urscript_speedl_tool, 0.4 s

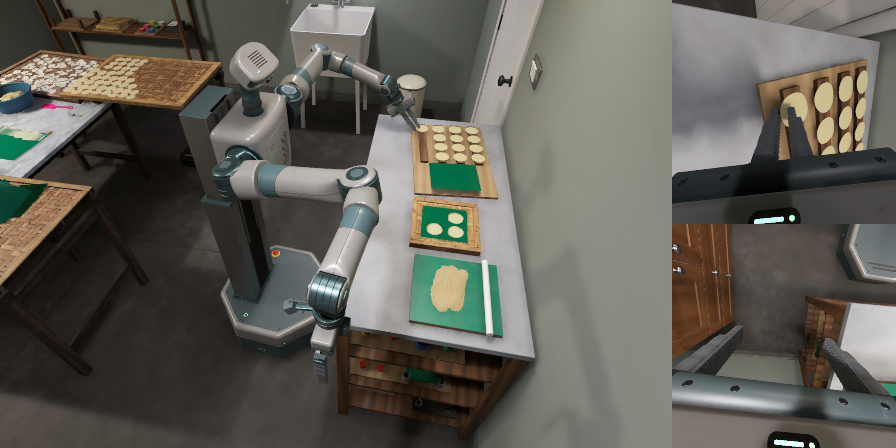R -26 921 441, 0 100 0, 26 0 96, 128. L 378 1077 1680, 60 80 -6, 80 -60 -8, 13. Base. Camera 1971, -1 72 69, 100 1 0

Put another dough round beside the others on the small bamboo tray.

speedl(in_tool([0.000, 0.000, 0.000, 0.00, 0.00, 0.00]), a=5) # right
rq_move(0) # right
speedl(in_tool([0.001, 0.010, -0.009, 0.01, 0.00, -0.01]), a=5) # left
rq_move(238) # left
set_base([0.000, 0.000, 0.000])
